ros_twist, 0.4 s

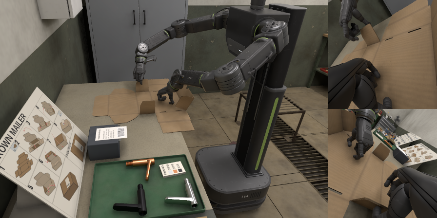R 593 -123 853, 3 15 -99, 23 96 16, 29, tips 13 10 91, 13 68 92, 5 37 62, -9 34 55, -18 32 50. L 485 23 801, 0 0 -100, -71 71 1, 29, tips 12 -11 90, 13 -67 91, 5 -37 62, -8 -34 56, -17 -33 50. Base. Camera 704 1084 1398, -17 -85 -51, -98 18 2

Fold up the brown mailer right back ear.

right_twist: {linear: {x: 0.003, y: 0.119, z: -0.036}, angular: {x: -0.14, y: 0.04, z: -0.09}}
right_gripper: {position: 0.029}
right_thumb: {thumb_x: 0.000, thumb_y: 0.000, thumb_z: 0.000}
right_index: {index_x: 0.000, index_y: 0.000, index_z: 0.000}
right_middle: {middle_x: 0.000, middle_y: 0.000, middle_z: 0.000}
right_ring: {ring_x: 0.000, ring_y: 0.000, ring_z: 0.000}
right_little: {little_x: 0.000, little_y: 0.000, little_z: 0.000}
left_twist: {linear: {x: 0.000, y: 0.001, z: 0.000}, angular: {x: 0.00, y: 0.00, z: 0.00}}
left_gripper: {position: 0.036}
left_thumb: {thumb_x: 0.000, thumb_y: 0.000, thumb_z: 0.000}
left_index: {index_x: 0.000, index_y: 0.000, index_z: 0.000}
left_middle: {middle_x: 0.000, middle_y: 0.000, middle_z: 0.000}
left_ring: {ring_x: 0.000, ring_y: 0.000, ring_z: 0.000}
left_little: {little_x: 0.000, little_y: 0.000, little_z: 0.000}
cmd_vel: {linear: {x: 0.000, y: 0.000}, angular: {z: 0.000}}
